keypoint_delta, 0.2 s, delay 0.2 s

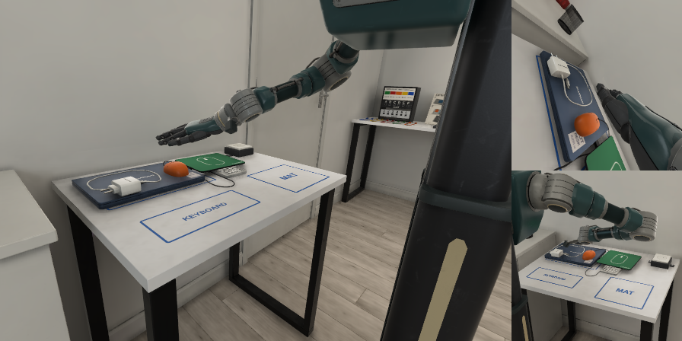R -180 195 732, -28 92 26, -96 -29 -2, 28, tips 55 104 74, 26 139 102, 5 154 102, -17 142 102, -40 122 86. Base. Camera 1027, 1 30 95, 100 -5 0

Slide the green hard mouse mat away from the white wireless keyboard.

R528538566499504486502492527t501500500i501504495m500500500r500502496
